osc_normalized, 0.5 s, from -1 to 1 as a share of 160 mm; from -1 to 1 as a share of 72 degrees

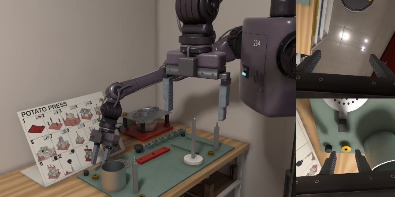R 620 -222 64, 26 33 -91, -78 62 0, 42. L 377 279 423, 0 0 -100, -78 62 0, 110. Base. Camera 530 888 615, -9 -96 -26, -100 10 -1

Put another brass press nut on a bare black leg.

[0.030, 0.047, -0.093, 0.000, 0.000, 0.000, 0.24, 0.000, 0.000, 0.000, 0.000, 0.000, 0.000, -1.00, 0.000, 0.000, 0.000]
